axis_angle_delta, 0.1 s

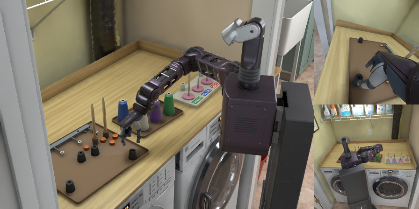R 457 -84 75, -17 34 -92, 88 48 2, 27, tips 13 13 105, 13 68 106, 5 36 63, -8 33 56, -18 33 50. Base. Camera 107 1213 1054, 16 -84 -52, -98 -19 0

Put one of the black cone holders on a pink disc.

position: -0.2 0.2 -1.2; rotation: -0.77 0.64 0.00 0.7; gripper: 2.9; thumb: 0.0 -0.2 0.0; index: 0.0 0.0 0.0; middle: 0.0 0.0 0.0; ring: 0.0 0.0 -0.1; little: 0.0 0.0 0.0
base: 0.0 0.0 0.0
